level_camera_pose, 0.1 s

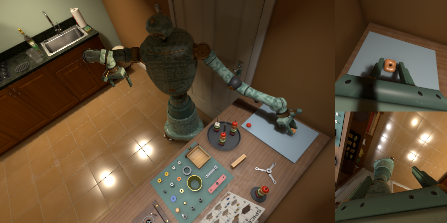R -424 700 756, 0 100 0, -99 0 16, 110. L 608 1071 531, 48 71 -51, -73 0 -69, 40. Base. Camera 1980, -15 80 58, 98 19 0
R394675439500600500401500516110 L652768383548571449427500431040 B500500500

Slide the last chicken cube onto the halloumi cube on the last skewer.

L652770383548571449427500431037
